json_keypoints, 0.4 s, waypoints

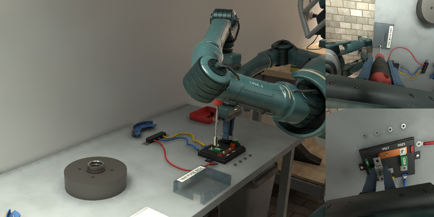R 403 -24 67, -1 -1 -100, -1 100 -1, 17. L 291 244 310, 0 0 -100, 99 -12 0, 34. Base. Camera -339 1278 652, 60 -74 -31, -77 -64 2
{"right": {"points": [404.0, -23.7, 186.7, 403.5, -42.9, 66.8, 403.1, -5.9, 66.6]}, "left": {"points": [291.5, 243.4, 430.4, 317.9, 240.7, 310.4, 264.7, 247.3, 310.5]}, "base": [0.0, 0.0, 0.000]}

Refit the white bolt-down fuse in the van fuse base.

{"right": {"points": [402.9, 1.0, 174.4, 402.7, -14.5, 54.4, 402.4, 16.5, 54.4]}, "left": {"points": [291.2, 243.4, 431.1, 301.0, 242.7, 311.1, 281.1, 245.2, 311.2]}, "base": [-0.1, 0.0, 0.000]}
